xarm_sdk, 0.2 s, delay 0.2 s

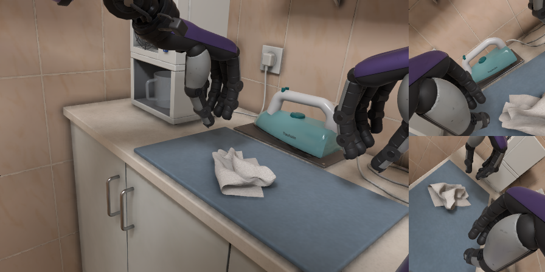R 757 -523 969, 13 0 -99, 74 66 9, 24, tips 26 57 218, 37 107 219, 7 107 219, -22 108 213, -48 112 191. L 925 -239 965, 17 -16 -97, -71 66 -24, 23, tips 26 -57 217, 37 -106 220, 7 -107 219, -22 -107 213, -48 -111 191. Camera 169 -256 1204, 93 5 -37, 8 -99 7
right.set_servo_cartesian([757.2, -523.4, 969.2, 174.7, 5.1, 131.2])
right.set_gripper_position(121)
right.move_thumb(26.3, 56.8, 217.7)
right.move_index(36.5, 106.7, 218.9)
right.move_middle(7.3, 107.2, 219.1)
right.move_ring(-21.7, 108.2, 212.8)
right.move_little(-47.8, 111.9, 191.5)
left.set_servo_cartesian([925.1, -238.9, 965.3, -166.3, -0.3, -132.9])
left.set_gripper_position(116)
left.move_thumb(26.1, -57.2, 217.4)
left.move_index(36.6, -106.0, 219.6)
left.move_middle(6.9, -106.6, 219.2)
left.move_ring(-21.8, -106.7, 213.1)
left.move_little(-48.4, -110.5, 191.2)

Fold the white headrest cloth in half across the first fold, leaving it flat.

right.set_servo_cartesian([761.1, -492.4, 968.6, 175.1, 4.9, 129.4])
right.set_gripper_position(191)
right.move_thumb(26.3, 49.8, 217.7)
right.move_index(36.5, 113.7, 218.9)
right.move_middle(7.3, 114.2, 219.1)
right.move_ring(-21.7, 115.2, 212.8)
right.move_little(-47.8, 118.9, 191.4)
left.set_servo_cartesian([925.2, -238.9, 965.1, -166.3, -0.3, -132.9])
left.move_thumb(26.2, -56.8, 217.8)
left.move_index(36.7, -106.9, 219.3)
left.move_middle(7.0, -107.0, 219.3)
left.move_little(-48.4, -110.5, 191.3)
